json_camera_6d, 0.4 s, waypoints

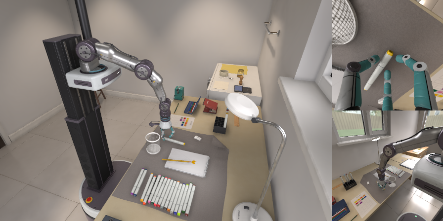R -2 162 1214, 2 85 52, 43 -48 77, 38, tips 0 -26 123, 23 13 123, -23 13 123. Camera 795, -2 -85 -52
{"arm": {"position": [-0.002, 0.162, 1.214], "rotation": [-0.904, -0.210, 0.372, 0.427, -0.477, 0.768], "gripper": 0.038, "thumb": [0.000, -0.026, 0.123], "index": [0.023, 0.013, 0.123], "middle": [-0.023, 0.013, 0.123]}}

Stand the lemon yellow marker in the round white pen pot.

{"arm": {"position": [-0.002, 0.173, 1.221], "rotation": [-0.904, -0.209, 0.373, 0.427, -0.477, 0.768], "gripper": 0.039, "thumb": [0.000, -0.026, 0.123], "index": [0.023, 0.013, 0.123], "middle": [-0.023, 0.013, 0.123]}}
